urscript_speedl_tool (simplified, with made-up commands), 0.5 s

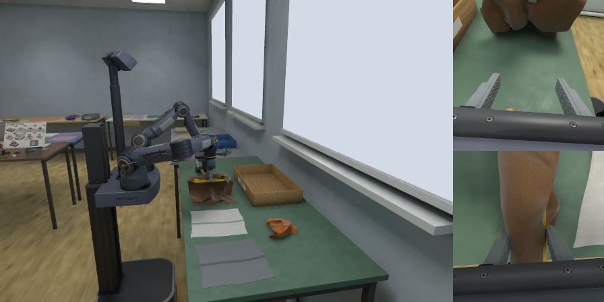R -95 548 1497, 0 100 0, 19 0 -98, 48. L -148 563 1765, 16 50 -85, -98 0 -19, 79. Base. Camera 688, 0 25 97, 100 0 0

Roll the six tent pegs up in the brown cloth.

right: speedl(in_tool([0.000, -0.057, 0.057, 0.00, 0.00, 0.00]), a=5)
right: rq_move(156)
left: speedl(in_tool([0.000, 0.000, 0.000, 0.00, 0.00, 0.00]), a=5)
left: rq_move(72)
set_base([0.000, 0.000, 0.000])
